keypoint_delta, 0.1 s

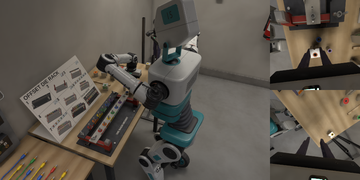R 156 812 1413, 0 100 0, -36 0 93, 48. L -33 958 1194, 0 100 0, -94 0 33, 38. Base. Camera 1004, -1 63 77, 100 1 0

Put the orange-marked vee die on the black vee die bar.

R500500500 L492451492510501498490501501 B500500500
